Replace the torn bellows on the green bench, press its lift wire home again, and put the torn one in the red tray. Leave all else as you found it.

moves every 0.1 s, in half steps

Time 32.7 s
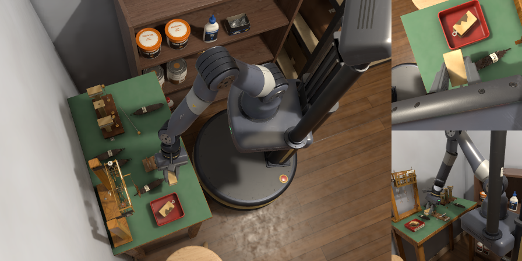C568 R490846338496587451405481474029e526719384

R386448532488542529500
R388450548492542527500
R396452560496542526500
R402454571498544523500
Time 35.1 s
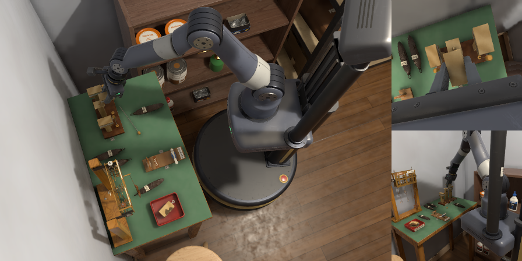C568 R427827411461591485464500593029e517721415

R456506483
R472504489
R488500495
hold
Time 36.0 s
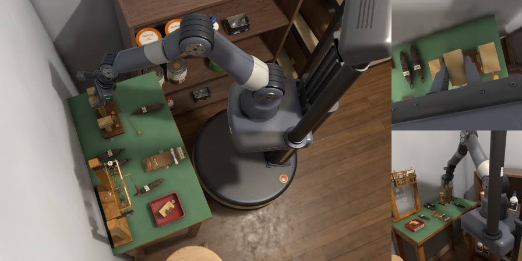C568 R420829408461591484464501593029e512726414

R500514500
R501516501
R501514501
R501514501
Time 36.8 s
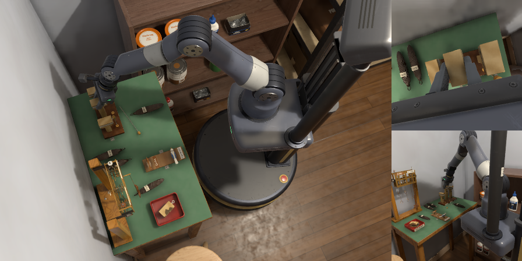C568 R420833408460590484464500593029e510728415

R501526501
R501528501
hold
R501528501500500497500
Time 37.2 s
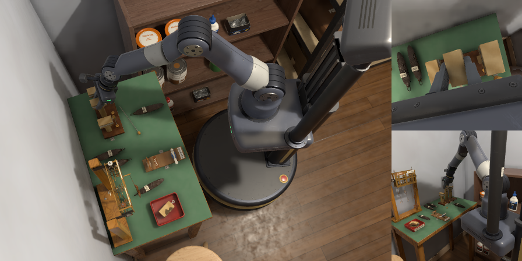C568 R420833408459590484464500593030e510728415

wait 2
R501524501
R501522501
R501518501
R501512501
R501506501
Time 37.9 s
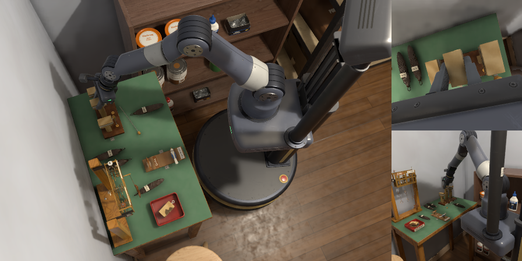C568 R420833408459590484464501593029e510728415

R501502501
R501498501
R501496501
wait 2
R501498501
R501500501501500499515
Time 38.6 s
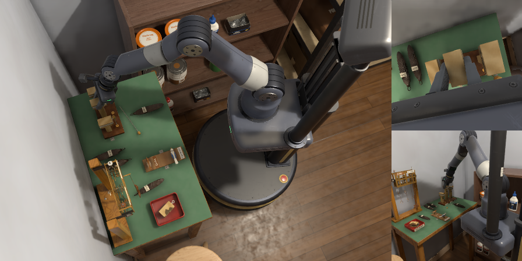C568 R420833408460590484464501593029e510728415

hold
hold
R503500500
R506500500
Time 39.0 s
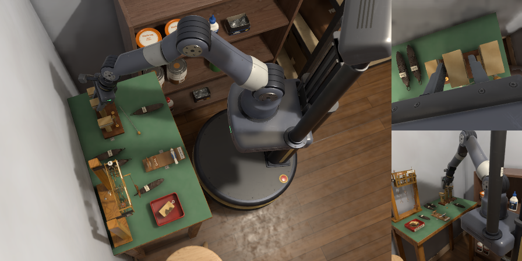C568 R420833408460590484464500593044e510728414

R519496506
R533492514
R552488520
R569488521501498499490
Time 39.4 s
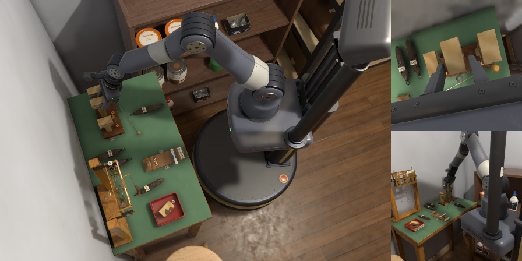C568 R427832410460590484464500593044e514724416

R573494514505490497500
R567506500511482494500
R559520485519472488500
R554530473525464484500
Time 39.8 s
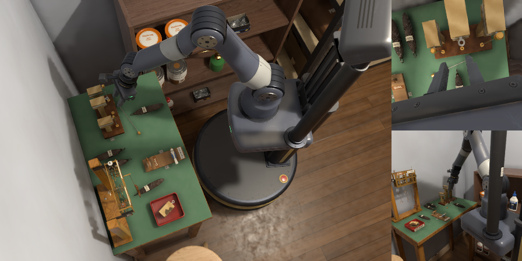C568 R441833411467593487452495588034e520718415

R549536469529458483500
R547536472532456483500
R544534475532454483500
R540532479533454484500
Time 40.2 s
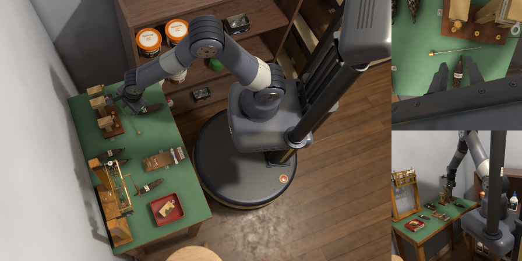C568 R451841405481598501425485565034e518720408

R537530485533454484500
R532528488533456487500
R526524491533456487500
R522524490535454488500
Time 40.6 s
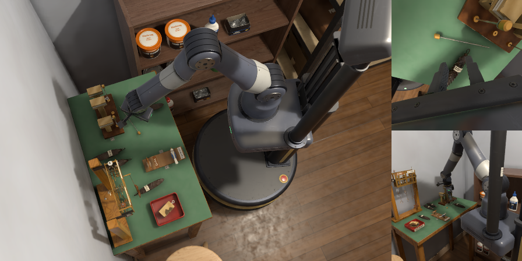C568 R458847402488597521407482531034e516723399

R516520491533454490500
R512518492534454492500
R505516491535454494500
R501516487535454494500
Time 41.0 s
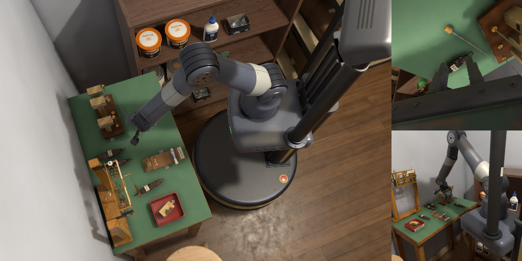C568 R460852400483590541401485492034e513728390

R495514482535454494500
R492514479532454497500
R490512475531456498500
R489510474528462498500
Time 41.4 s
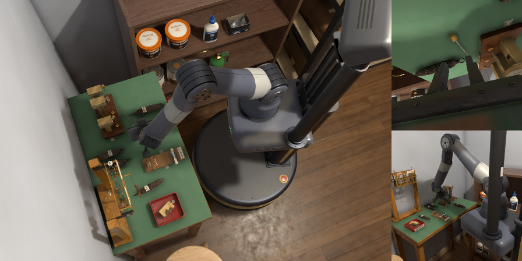C568 R458855395469578554410495457034e512734380

R490508478520472499500
R494504486510482501500
R498500496504490501500
hold
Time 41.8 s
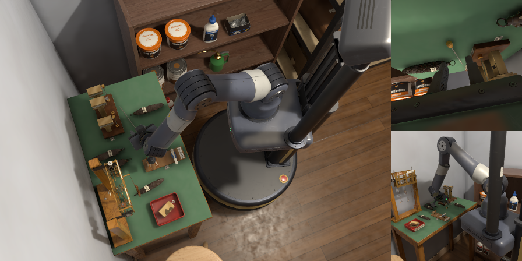C568 R456856391461573556418500443034e511737376

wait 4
R502498504
hold
hold
hold
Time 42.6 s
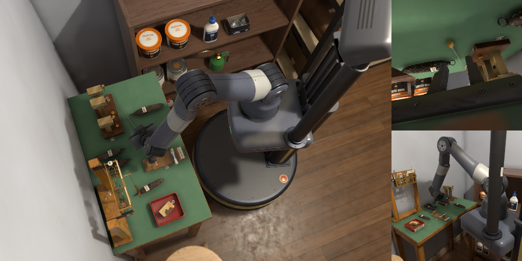C568 R457856392461573556418500443034e511737376

R503510503500500500494
R504522504500498500500
R504528504
R504528504500498500500
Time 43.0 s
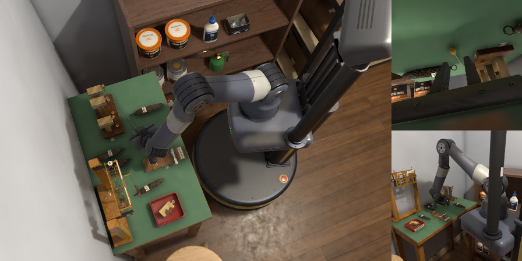C568 R457861392460573556419500442028e510740375

R504526504
R501522501
R501518501
R501512501
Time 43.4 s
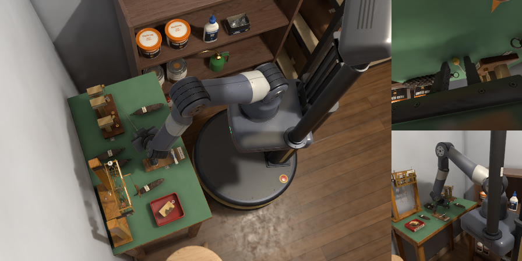C568 R457866392460573556419501442028e507744374

R501504501
hold
hold
R501500501500500500472
hold
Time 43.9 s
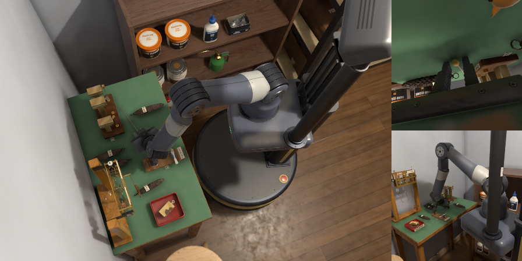C568 R457866392460573556419500442019e507745374

hold
hold
hold
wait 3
R501480501
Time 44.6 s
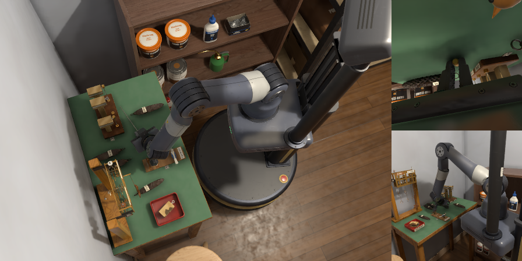C568 R457866392460573556419501442011e507745374

R501458501
R499438504493504502500
R495430509486510504500
R491424513476522508500
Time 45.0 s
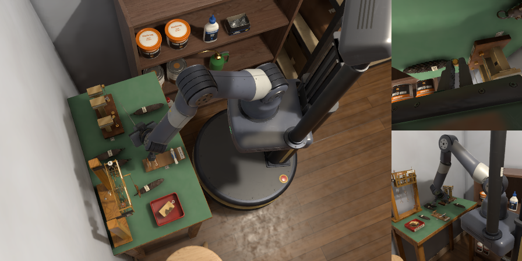C568 R457853393462576553416495446011e512734378

R485422516467530510500
R483422519460534512500
R480424520457536512500
R478426518457536512500
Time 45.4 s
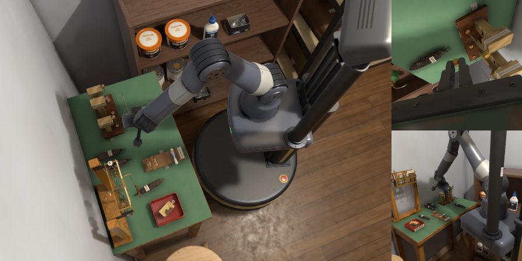C568 R452836397466586537407475475011e521721391

R478428518458536514500
R478428518458536514500
R478428518457536512500
R478432518457536512500
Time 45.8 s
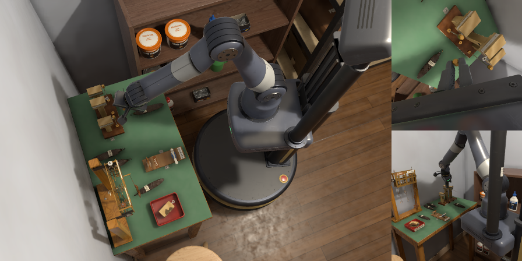C568 R447821400465592518408463511011e530712401

R477434517457536512500
R477434517458536514500
R477434517458538514500
R476436518457538512500
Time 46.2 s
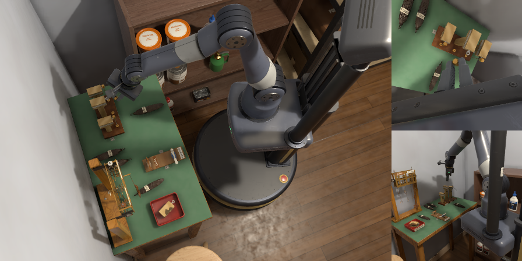C568 R442806404458591499420464548011e537708408

R474436520457536512500
R476438518457534512500
R476440518458536514500
R474442520458536514500
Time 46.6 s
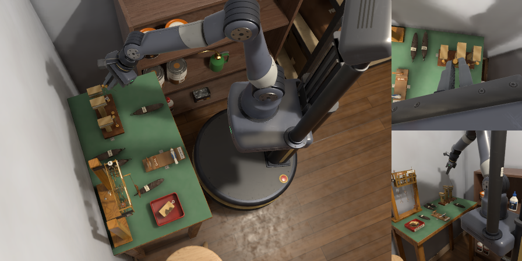C568 R436793408447583483440477577011e541705413

R476444518458536514500
R477450520460534512500
R480462517467528510500
R487486512478518507500
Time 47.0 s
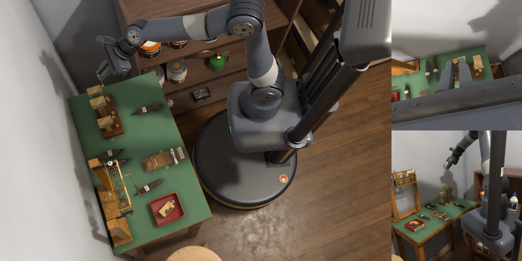C568 R431784412436573475460497592011e544704416

R495510506488510505500
R497520503
R501520501
R501512501
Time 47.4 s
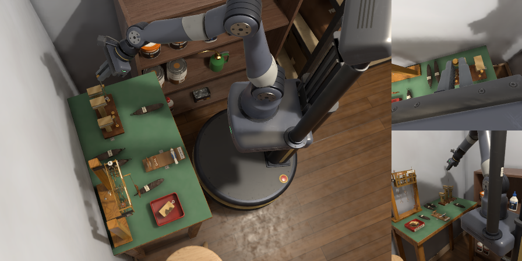C568 R431788412434571475463499593011e542705416

hold
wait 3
R501500499
hold
hold
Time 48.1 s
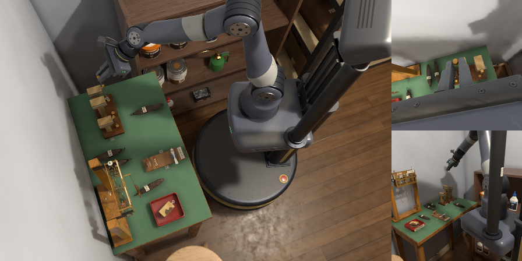C568 R431788412434571475463499593011e542705416

hold
R503502500
R503508497
R501512499
R501512501
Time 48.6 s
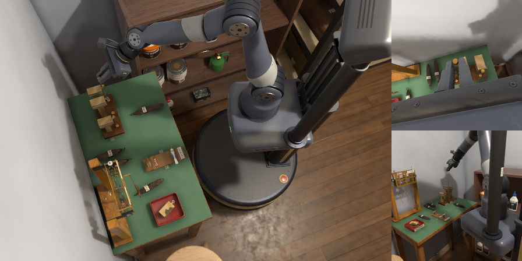C568 R431790412434571475463499593011e541706416

R501508501
R503506500
hold
hold
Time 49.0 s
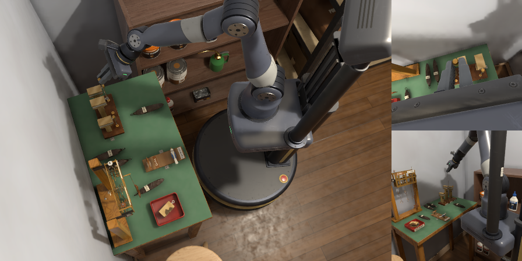C568 R431792412434571475463499593011e541706416

hold
R500506500
R500518500
R501536501
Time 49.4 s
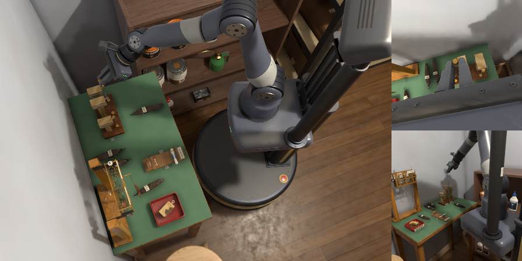C568 R431795412434571475463499593011e540706416

R501552501
R501562501
R500564503
R500566503
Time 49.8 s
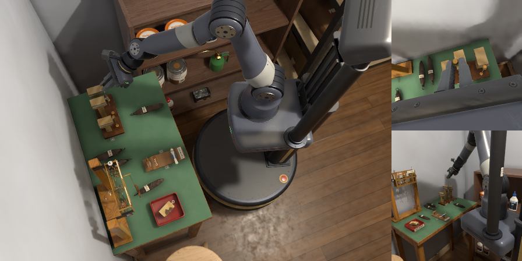C568 R430808412434571474463499593011e533710418

R501566501
R501560501
R501550501
R504536501500502500500
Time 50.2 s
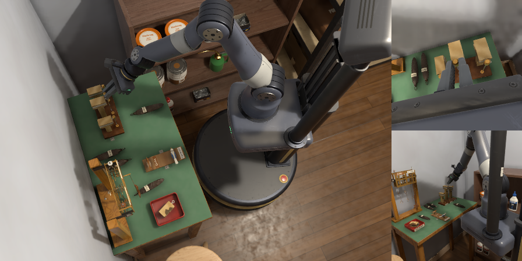C568 R430821412434571475463499593011e525715419

R503522500
R503508500
R501502501
hold
hold
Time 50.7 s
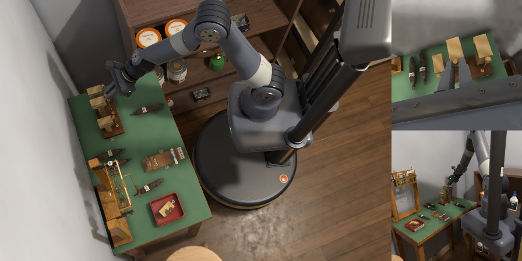C568 R431823412434571475464499593011e523716419

R501500499
R501502499
R501502499
hold
hold
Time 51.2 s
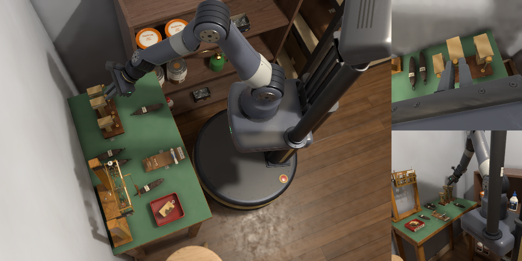C568 R430823412434571475464499593011e523717419

R501504501
R501508501
R501510501
R501508501
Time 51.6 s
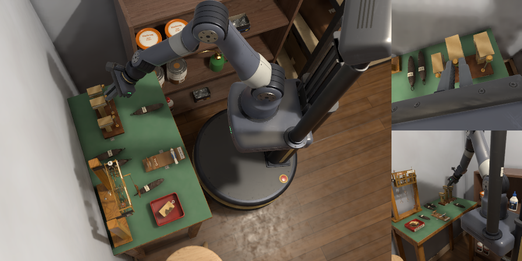C568 R430825412434571475464499593011e522718419

hold
R503500500
hold
hold
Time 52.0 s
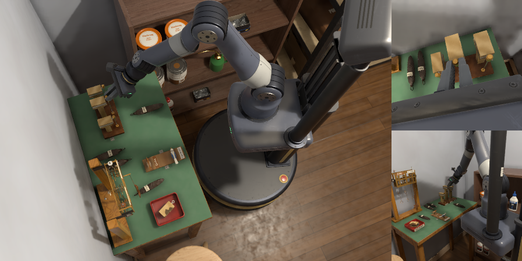C568 R431826412434571475464499593011e521718419

R500502500
R500506500
R501510501
R501512501
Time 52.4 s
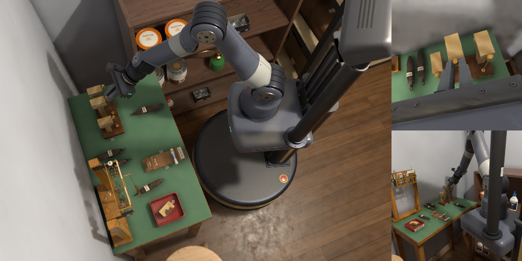C568 R430827412434571475464499593011e521718419

R503516500
R503518500
hold
hold
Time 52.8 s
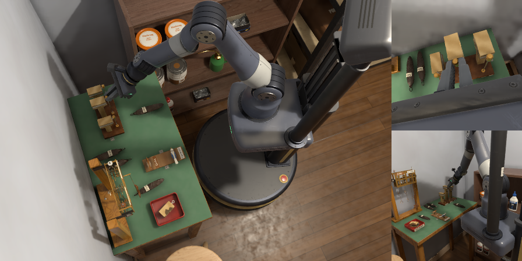C568 R430827412433570475464499593010e520719420

hold
R501510499
R503506500
R501502501
R501498501
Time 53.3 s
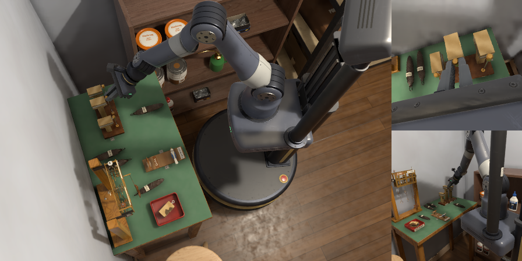C568 R430827412434570475464499593010e520719420

R501496501
hold
hold
R500498500
R500500500500500500516
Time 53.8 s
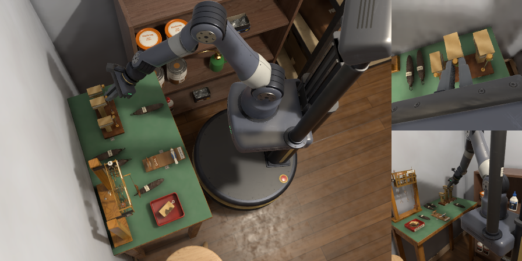C568 R430827412434571475464499593010e520719420

hold
hold
R503500500
R504500501
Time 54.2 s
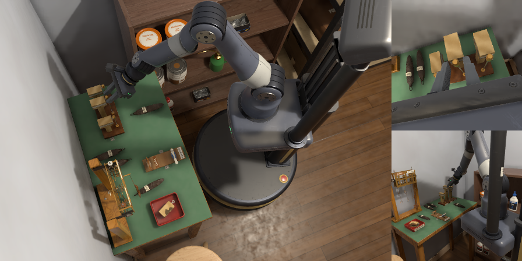C568 R430827412434571475464499593026e520719420

R514496505
R528494511500500500540
R541490515500500500540
R548486518500500500540
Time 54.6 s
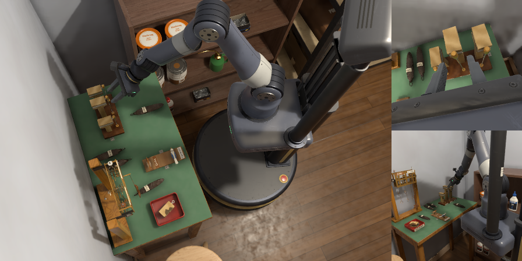C568 R435826414434571475464499593044e523716420

R549484520500500500540
R548480518500500500540
R546480517500500500540
R546480517500500500539
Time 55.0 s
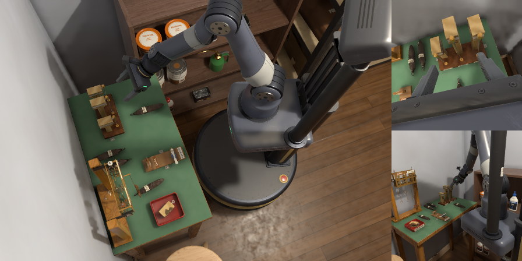C568 R446822418434571475464499593080e531711422

R545480516
R541482515
R530486511
R519492506
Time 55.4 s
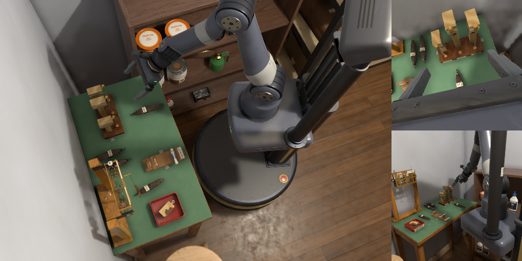C568 R454819421434571475464499593110e539707422

R510496504
hold
hold
hold
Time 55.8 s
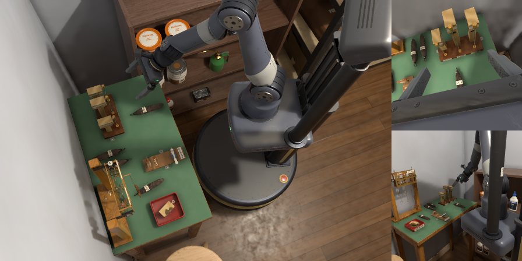C568 R455818421434571475464499593110e540707422

hold
hold
hold
hold
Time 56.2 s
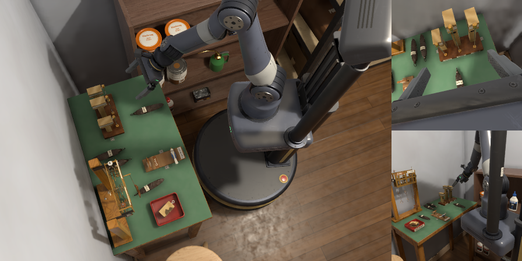C568 R455818421434571475464499593110e540707422

hold
hold
hold
hold
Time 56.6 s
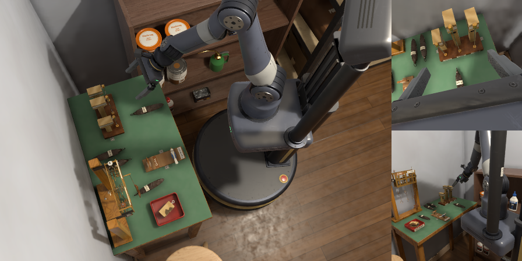C568 R455818421434571475464499593110e540707422

done
